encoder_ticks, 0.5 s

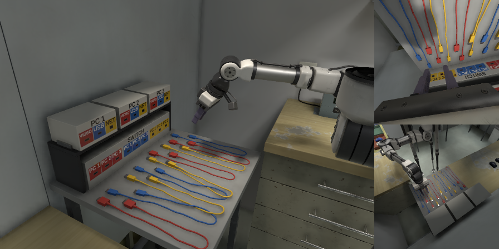R joints 83 90 -86 115 82 -68 22, 742 -175 135, 45 10 -89, -19 98 1, 32. Torso joints 628. Base. Camera 250 507 502, 56 -71 -43, -77 -63 3
2998,3068,1070,3356,2977,1276,2303,32,628,0,0,2048

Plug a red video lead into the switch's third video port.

2921,3017,1005,3290,2880,1342,2322,32,627,0,0,2048
